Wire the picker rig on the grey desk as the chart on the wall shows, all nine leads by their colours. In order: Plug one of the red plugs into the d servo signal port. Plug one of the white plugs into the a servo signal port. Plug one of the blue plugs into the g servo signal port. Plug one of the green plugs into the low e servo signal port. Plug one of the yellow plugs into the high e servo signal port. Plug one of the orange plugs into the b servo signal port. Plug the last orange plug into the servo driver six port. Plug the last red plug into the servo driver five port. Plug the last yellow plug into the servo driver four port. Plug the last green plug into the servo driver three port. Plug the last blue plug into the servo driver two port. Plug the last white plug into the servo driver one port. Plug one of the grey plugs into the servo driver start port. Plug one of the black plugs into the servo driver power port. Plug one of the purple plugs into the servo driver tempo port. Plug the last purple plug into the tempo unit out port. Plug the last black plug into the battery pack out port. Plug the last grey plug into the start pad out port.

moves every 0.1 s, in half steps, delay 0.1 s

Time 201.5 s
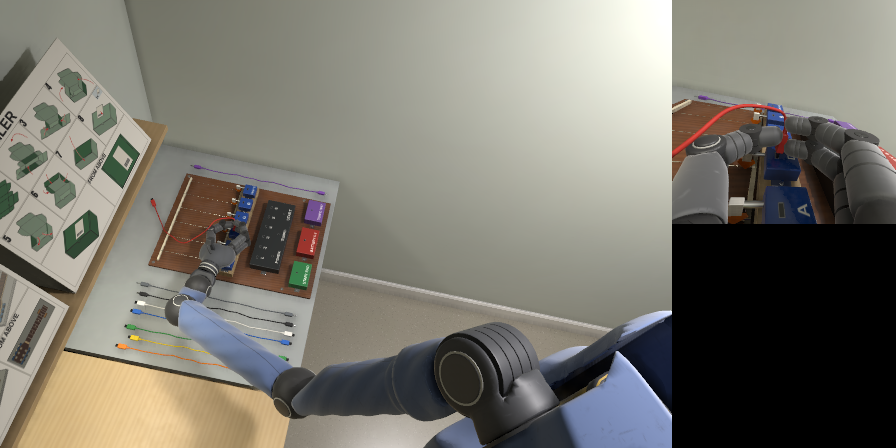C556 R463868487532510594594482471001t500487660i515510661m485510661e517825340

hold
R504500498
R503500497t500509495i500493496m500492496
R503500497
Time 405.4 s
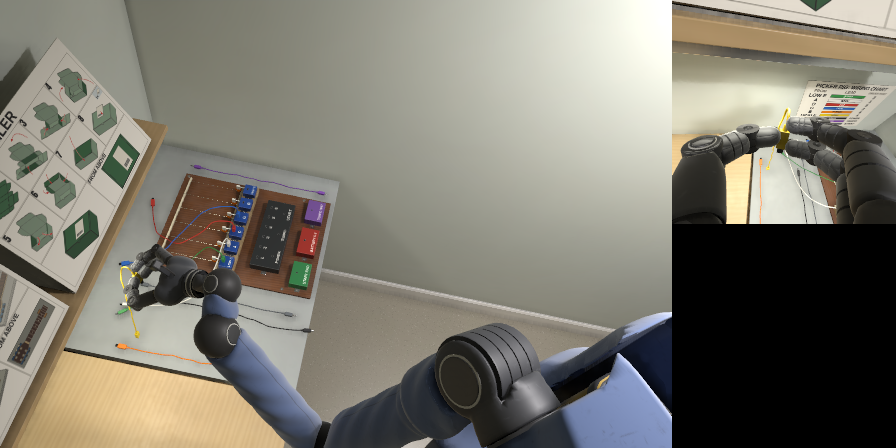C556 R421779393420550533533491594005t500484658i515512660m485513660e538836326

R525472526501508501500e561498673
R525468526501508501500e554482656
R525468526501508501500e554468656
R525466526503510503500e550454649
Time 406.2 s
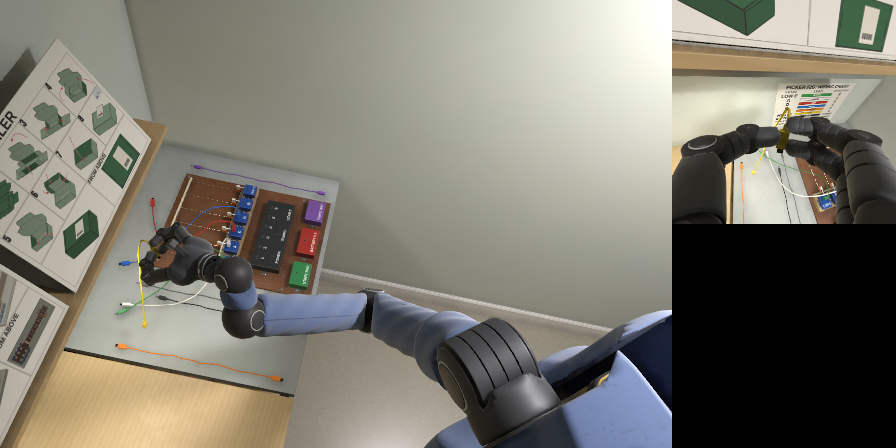C556 R429771406425547547547488587005t500484658i515512660m485513660e568813406

R528466540504514504500e541442573
R529466543503514506500e541444565
R530466544503514506500e542446555
R531466561505516507500e550460538
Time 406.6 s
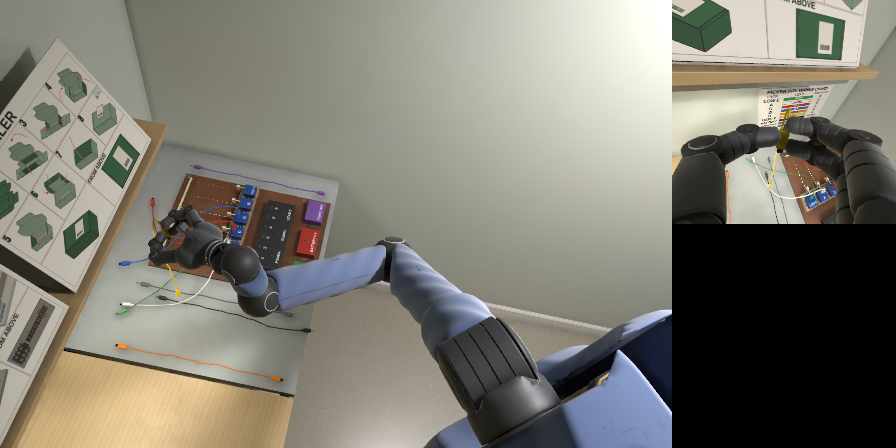C556 R435765416428543555556488582005t500484658i515512660m485513660e578793428

R533462582506520511500e560472523
R534464596506520514500e561500502
R532466603506520514500e549530480
R527474604505516515500e539576443
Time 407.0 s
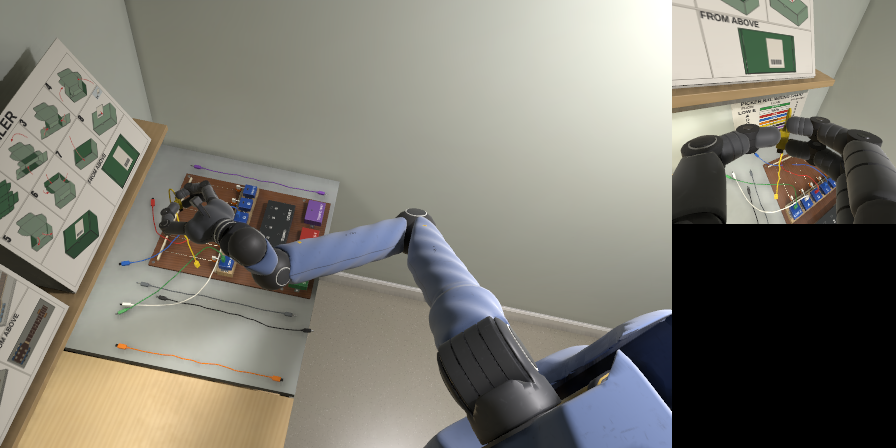C556 R441758435434536566567490573005t500484658i515512660m485513660e590786434

R522480602505514515500e523612410
R520486600504512517500e511618396
R515490598504508517500e500608394
R514494600504506517500
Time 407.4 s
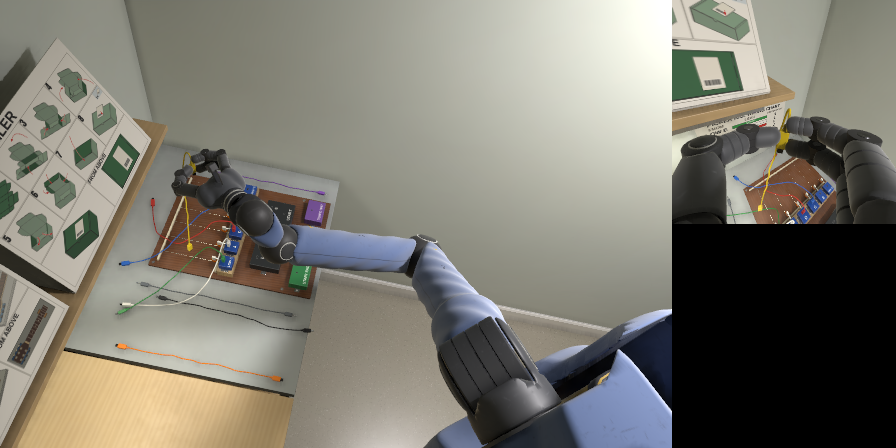C556 R445754455438529573575495566005t500484658i515512660m485513660e594801421

R511500600502504515500e463590395
R507504604499500516500e451572411
R503506609498496514500e445550433
R499510613496492510500e440528456
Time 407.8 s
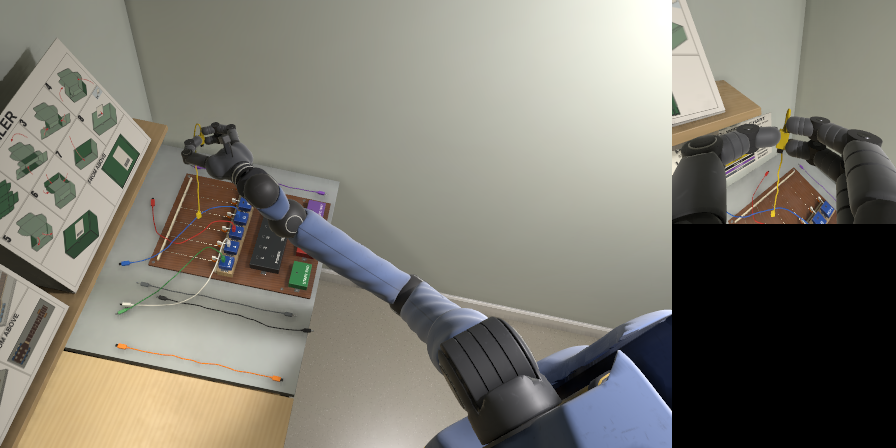C556 R447754481437522575577504563005t500484658i515512660m485513660e585821399

R493514613495488509500e438506481
R486516612493484507500e441488508
R479522608493480505500e446474532
R472524604493478502500e450458552
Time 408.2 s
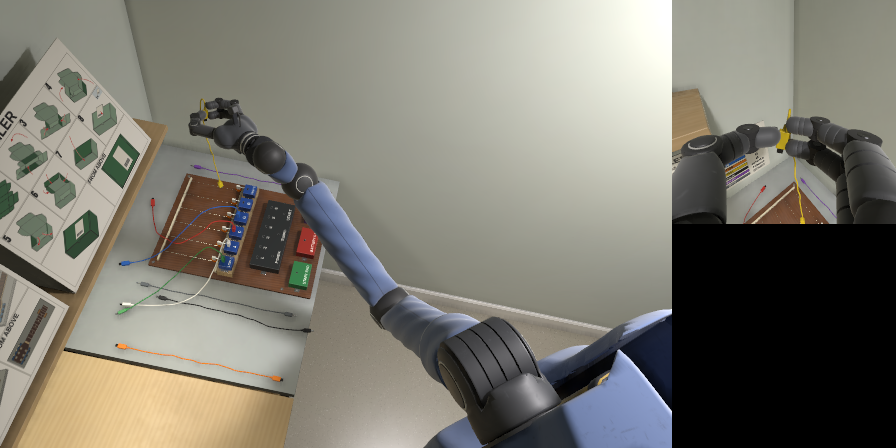C556 R445758506430521568571511570005t500484658i515512660m485513660e574819399

R462526601493474499500e455442567
R453528595496472496500e459428577
R445532586498470493500e461420581
R439534577500470492500e461412581
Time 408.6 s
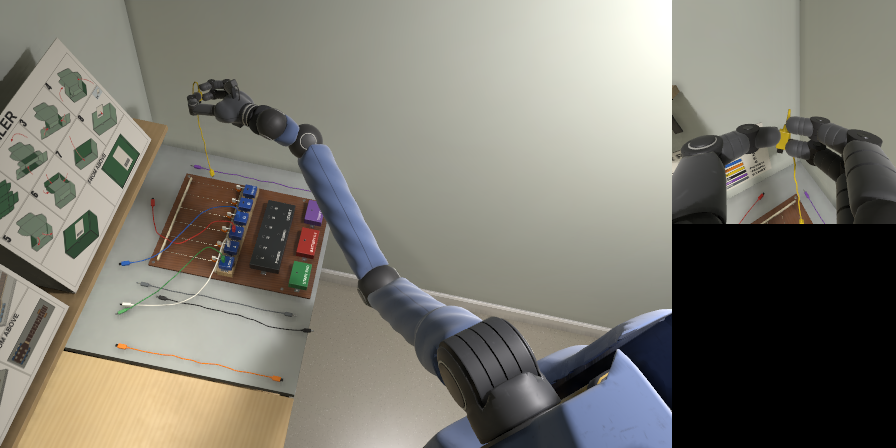C556 R435766527419525553557513581005t500484658i515512660m485513660e566806413

R436532569501472493500e459408579
R439530560504474493500e459404574
R443530550504478493500e457404567
R445524542504480493500e457400558
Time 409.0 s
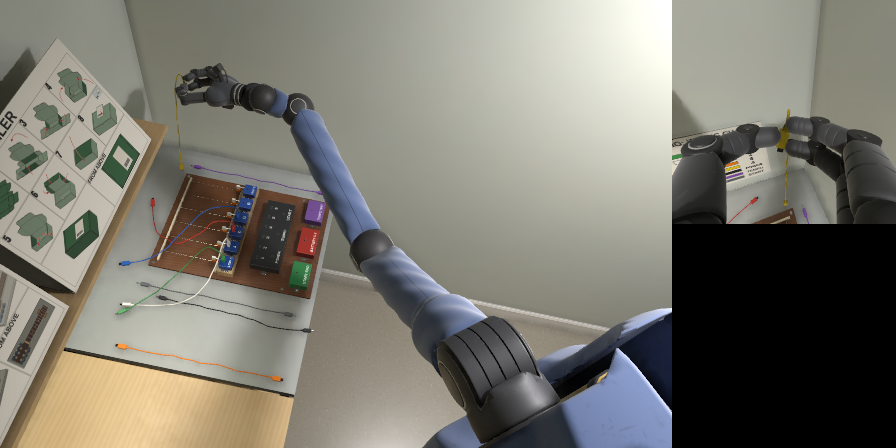C556 R422774542411529537541509591005t500484658i515511660m485513660e558788428

R450522530505482494500
R456518524508486494500
R464516518508490494500
R471510511507494495500e454440520
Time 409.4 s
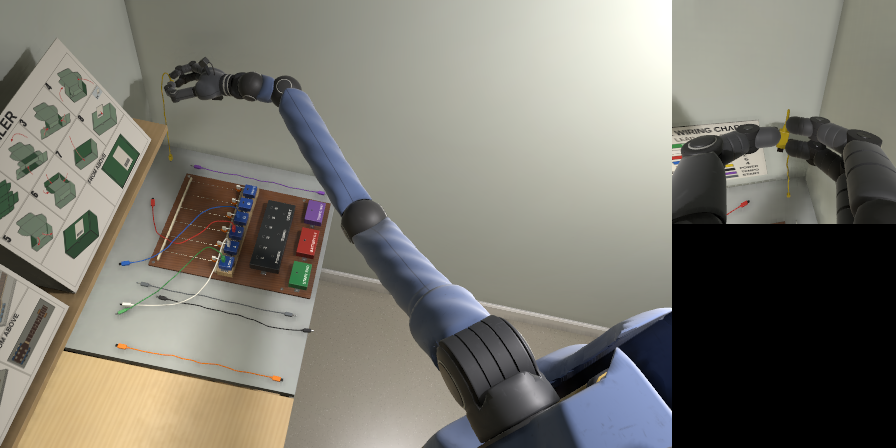C556 R412780548409530528531505595005t500484658i515511660m485513660e552776434

R479506505506496497500e459456512
R485502502504498498500
R493500499503498500500
hold
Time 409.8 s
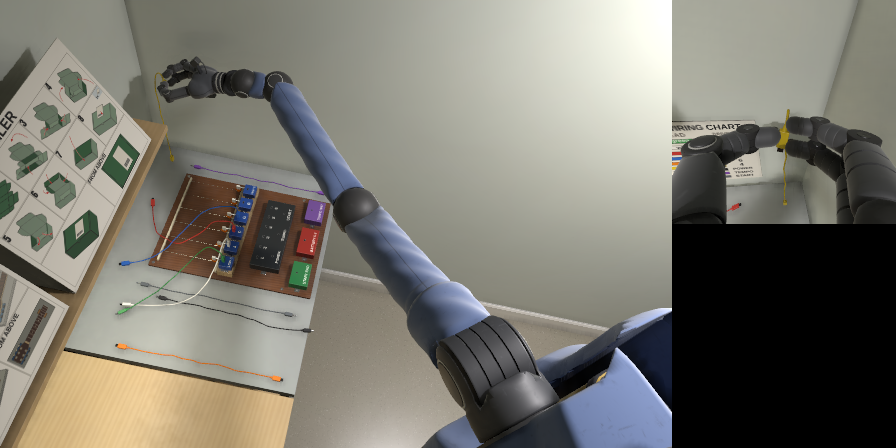C556 R407782551408531525527501596005t500484658i515511660m485513660e547769437

hold
hold
hold
R501496496
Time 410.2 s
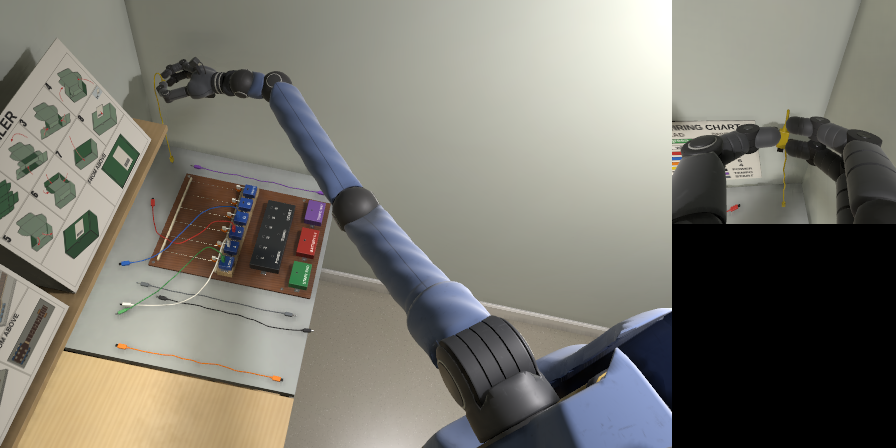C556 R407782550408531525527500596005t500484658i515511660m485513660e547769437

R501494493
hold
hold
hold
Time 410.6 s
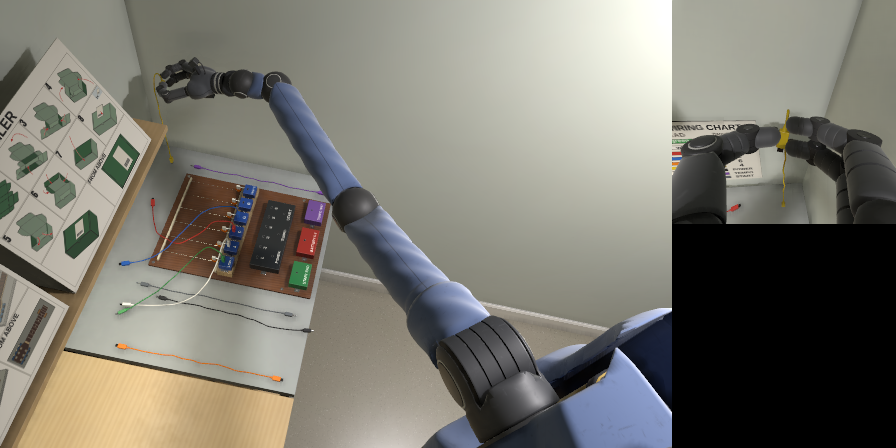C556 R407782550408531525527500596005t500484658i515511660m485513660e547770436

hold
hold
hold
hold
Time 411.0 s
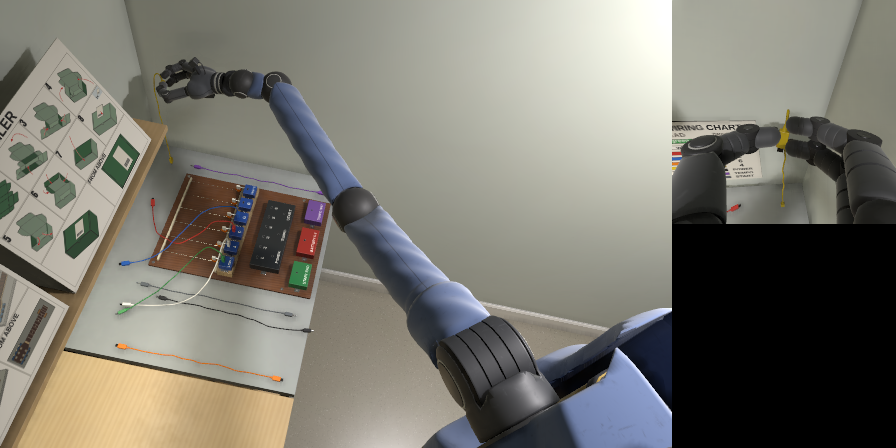C556 R407782550408531525527500596005t500484658i515511660m485513660e547770437

hold
hold
hold
hold
